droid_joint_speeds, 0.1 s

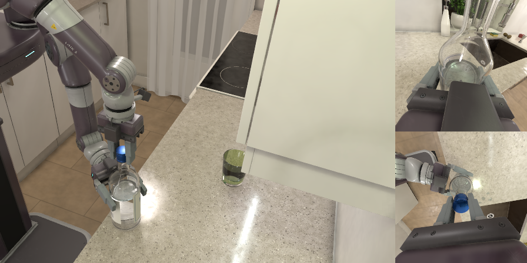R joints -8 51 9 73 0 47 99, 561 -118 255, 1 0 -100, 100 -2 1, 33. L joints -32 85 23 61 0 -68 0, 576 -127 116, 83 -51 -20, -52 -85 1, 83. Torso joints 983. Camera 905 -688 857, -21 76 -62, 94 34 9

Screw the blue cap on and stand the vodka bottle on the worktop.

[0.02, -0.01, 0.02, -0.01, -0.01, -0.01, 1.72, 1.00, 0.00, 0.00, 0.00, 0.00, 0.00, 0.00, 0.00, 0.22, 0.000]
